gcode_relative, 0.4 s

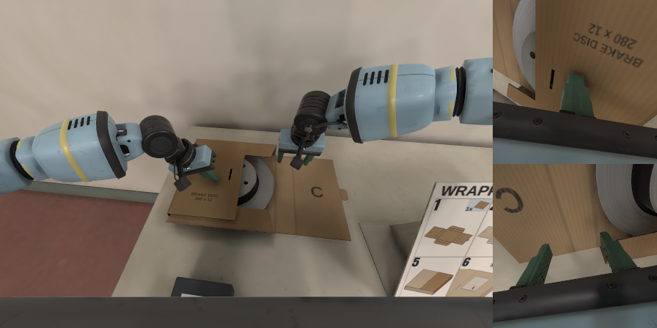R 572 -144 87, 23 0 -97, 11 99 2, 70. L 515 96 73, 13 -43 -89, 9 90 -42, 0. Base. Head 0 50. Camera 177 0 538, 64 0 -77, 0 -100 0

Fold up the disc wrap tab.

T1 G91 G1 X-42.3 Y-85.6 Z-17.4 A2.7 B12.4 C0.8 S69.1
T2 G91 G1 X0.0 Y0.0 Z0.0 A0.0 B0.0 C0.0 S0.1
